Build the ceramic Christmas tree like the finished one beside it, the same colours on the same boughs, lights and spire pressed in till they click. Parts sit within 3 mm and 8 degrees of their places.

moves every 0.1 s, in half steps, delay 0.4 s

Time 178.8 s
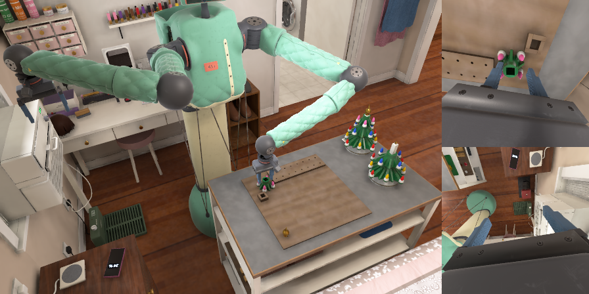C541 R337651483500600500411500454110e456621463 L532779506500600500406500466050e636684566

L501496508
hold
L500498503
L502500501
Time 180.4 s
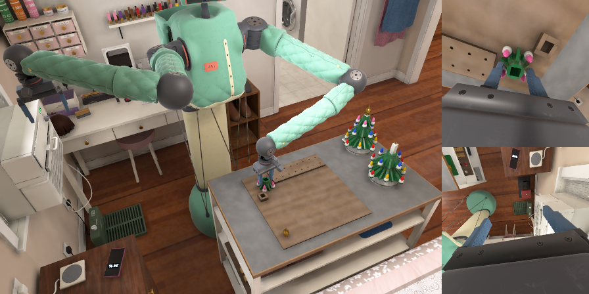C541 R337651482500600500411500454110e456621463 L533784510500600500412500452050e636689569

L500494503500500500490
L500478503498500499490e502484494
L506458502
L530442503
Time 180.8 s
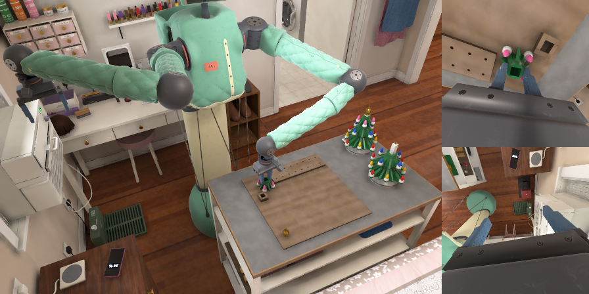C541 R337651483500600500411500454110e456621463 L533784510500600500412500452033e636689569

L561436505
L587440507502502501500
L602444506e553448567
L610446507500504500500e551450573
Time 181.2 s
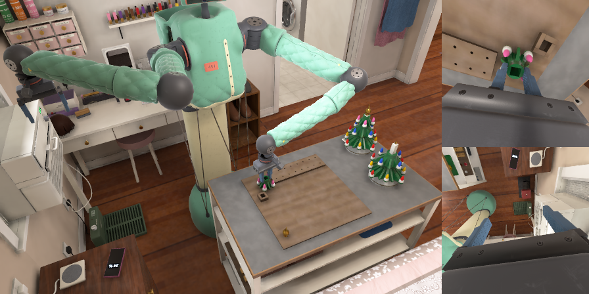C541 R337651482500600500411500454110e456621463 L533780510500600499412500452033e637686569

L608448505e547456575
L608450505e539460571
L606452504500502500500e535464571
L610450507e530462570
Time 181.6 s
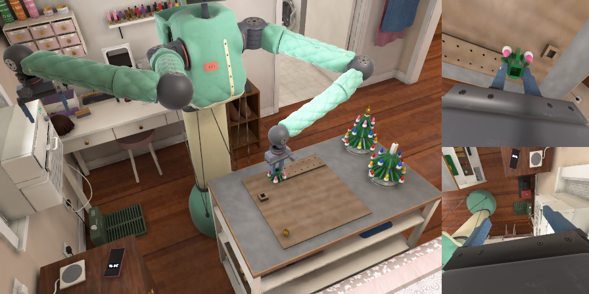C541 R337651483500600500411500454110e456621463 L549769510500600500412500453033e647676581

L608450508500504500500
L607450507
L608450505
L608450505501502498500
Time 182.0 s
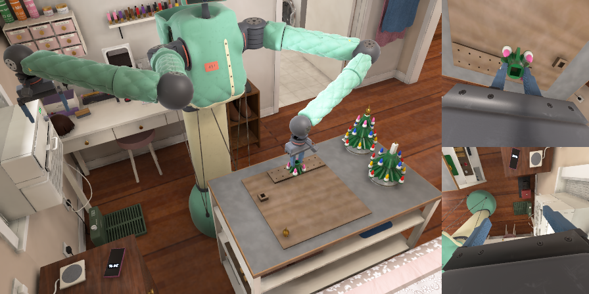C541 R337651483500600500411500454110e455621463 L568760511500600500411499454033e656667597

L608450505e513474552
L605450506498502499500e510474547
L605450506498504499500e508478543
L605450506
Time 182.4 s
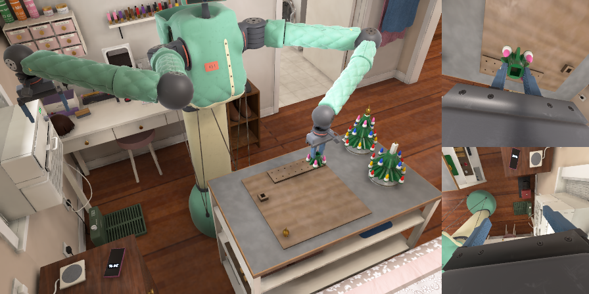C541 R337651483500600500411500454110e455621463 L590750512499600500410499456033e662660613

L605450506
L608450505500502500500
L606454504e501488518
L608464505501502498500e500490513
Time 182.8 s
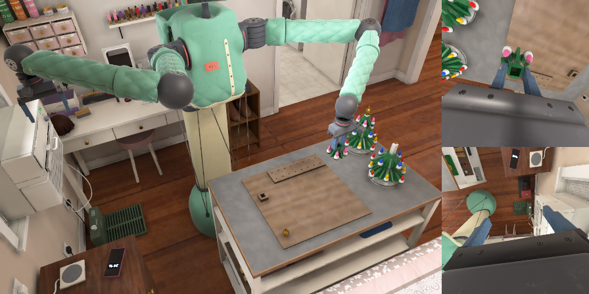C541 R337651483500600500411500454110e456621463 L616739513500600499409499458033e665655627

L612470503500502497500e501492508
L612482506501504498500e500500500
L614488505e500496497
L602504506
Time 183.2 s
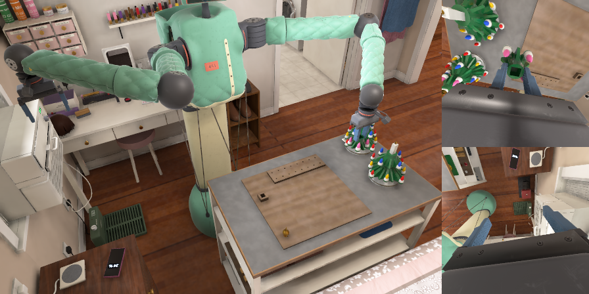C541 R337650483500600500411500454110e456621463 L638730514499600500409499459033e666652636

L592502504498502499500
L565502503
L540502503
L514498501
